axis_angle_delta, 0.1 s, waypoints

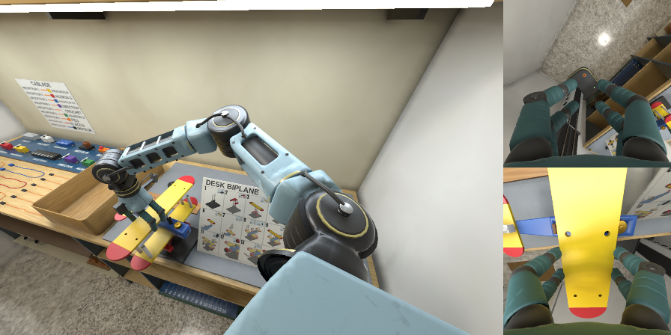R 554 -200 221, 1 -1 -100, -99 -14 0, 68, tips 19 -41 131, 19 43 132, -19 43 132, -19 -41 131. L 358 356 416, 0 0 -100, 80 -60 0, 26, tips 19 21 131, 19 -21 131, -19 -21 131, -19 21 131. Base. Head -60 40. Camera 95 -74 717, 38 -67 -64, -87 -49 0

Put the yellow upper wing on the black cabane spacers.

right position: -0.5 0.0 -0.5; rotation: -0.59 0.75 -0.31 0.6; gripper: 5.2; thumb: 0.0 2.0 -0.3; index: 0.0 -3.4 -0.6; middle: 0.0 -3.3 -0.6; ring: 0.0 3.2 -0.7
left position: 0.1 0.1 0.0; gripper: 2.6; thumb: 0.0 0.0 0.0; index: 0.0 -0.1 0.0; middle: 0.0 0.1 0.0; ring: 0.0 0.0 0.0
base: 0.0 0.0 0.0
head: 0.2 0.1
